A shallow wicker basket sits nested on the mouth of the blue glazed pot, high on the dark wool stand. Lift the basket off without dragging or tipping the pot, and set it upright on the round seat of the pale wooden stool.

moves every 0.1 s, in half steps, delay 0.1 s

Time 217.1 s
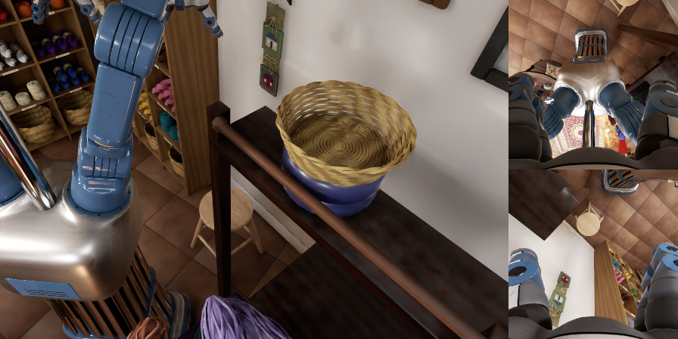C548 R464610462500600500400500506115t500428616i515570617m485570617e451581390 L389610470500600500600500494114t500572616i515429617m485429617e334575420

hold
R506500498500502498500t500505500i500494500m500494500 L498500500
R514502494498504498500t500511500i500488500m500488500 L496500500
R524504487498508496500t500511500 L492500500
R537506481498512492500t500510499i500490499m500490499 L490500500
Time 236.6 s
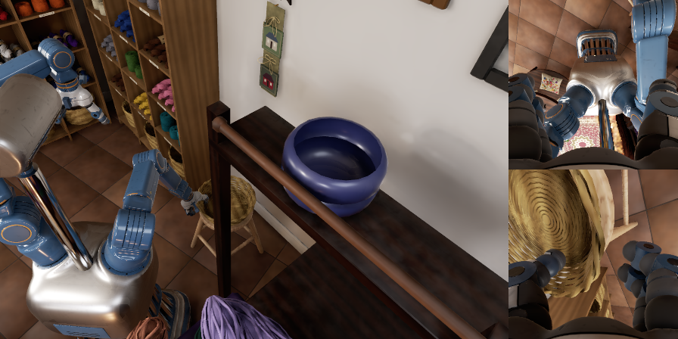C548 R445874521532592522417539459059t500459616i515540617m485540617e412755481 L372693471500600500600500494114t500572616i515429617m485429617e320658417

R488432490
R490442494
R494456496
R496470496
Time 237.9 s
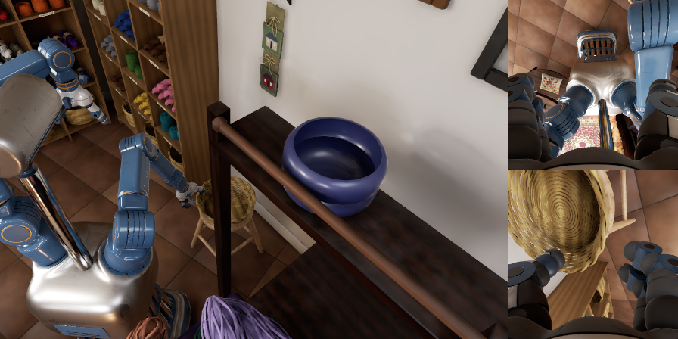C548 R442856519532592521417539459060t500458616i515540617m485541617e405736481 L372693471500600500600500494114t500572616i515429617m485429617e320658417

hold
hold
hold
hold
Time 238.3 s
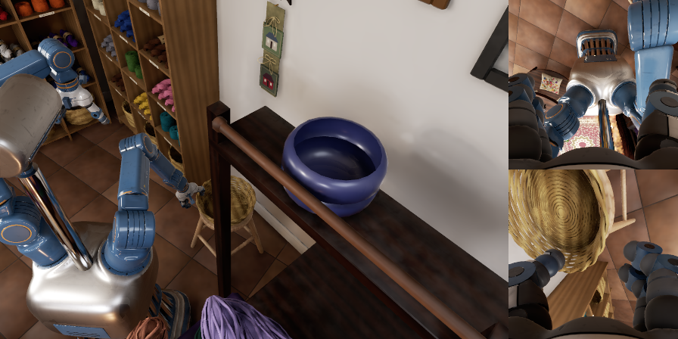C548 R442856519532592521417539459060t500458616i515540617m485541617e405736481 L372693471500600500600500494114t500572616i515429617m485429617e320658417

done
